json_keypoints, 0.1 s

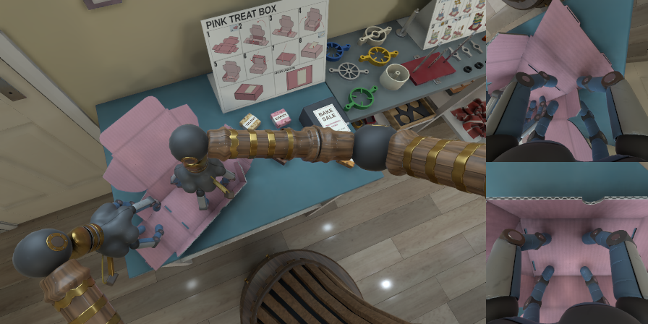R 623 -33 21, 1 1 -100, 66 75 1, 91, tips 0 -54 179, 53 -1 179, 0 56 179, -54 -1 179. L 653 156 43, 4 -46 -89, -7 89 -46, 60, tips 0 40 178, 40 0 179, 0 -40 178, -41 0 179. Base. Camera 388 53 763, 26 -28 -93, -71 -71 2
{"right": {"points": [622.6, -34.1, 141.1, 586.8, -75.3, 20.6, 659.7, 8.6, 21.6], "thumb": [0.0, -54.4, 178.8], "index": [53.5, -0.6, 178.9], "middle": [-0.1, 56.4, 179.3], "ring": [-53.8, -0.7, 178.9]}, "left": {"points": [648.2, 211.0, 149.8, 650.4, 191.5, 24.9, 655.8, 120.9, 61.4], "thumb": [0.0, 39.5, 178.5], "index": [39.7, 0.3, 178.6], "middle": [-0.1, -39.7, 178.4], "ring": [-41.4, -0.2, 178.9]}, "base": [0.0, 0.0, 0.000]}

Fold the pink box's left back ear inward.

{"right": {"points": [622.0, -33.6, 127.0, 582.5, -79.2, 7.0, 661.7, 11.9, 7.0], "thumb": [0.0, -57.6, 179.7], "index": [60.5, 0.4, 180.9], "middle": [-1.1, 61.4, 180.3], "ring": [-61.9, 0.6, 181.4]}, "left": {"points": [624.6, 206.2, 150.7, 627.7, 176.3, 27.9, 632.8, 109.2, 70.1], "thumb": [0.0, 39.4, 178.5], "index": [39.8, 0.3, 178.5], "middle": [-0.1, -39.6, 178.5], "ring": [-39.2, -0.3, 178.5]}, "base": [0.0, -0.1, 0.000]}
